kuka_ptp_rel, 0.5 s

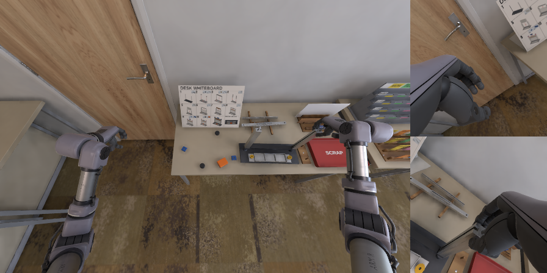R joints 24 45 79 46 -69 -9, 564 -576 267, 1 -2 -100, 100 1 1, 16, tips 15 31 124, 22 63 125, 5 62 125, -12 43 56, -28 40 51. L joints 8 35 117 30 -84 15, 501 401 287, 1 0 -100, -100 0 -1, 33, tips 15 -22 124, 23 -71 126, 5 -71 126, -11 -40 66, -27 -38 59. Torso joints 532. Base. Head 0 63. Camera 223 0 885, 45 0 -89, 0 -100 0

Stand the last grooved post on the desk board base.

R: PTP_REL {A1 -0.31, A2 0.00, A3 0.05, A4 0.04, A5 0.25, A6 0.03}
R: GRIP(1.5)
R: SET_thumb({thumb_x -1.3, thumb_y -19.0, thumb_z 9.0})
R: SET_index({index_x 1.0, index_y 11.7, index_z 4.8})
R: SET_middle({middle_x 0.0, middle_y 9.1, middle_z 5.2})
L: PTP_REL {A1 -0.06, A2 0.09, A3 0.04, A4 0.05, A5 0.03, A6 0.05}
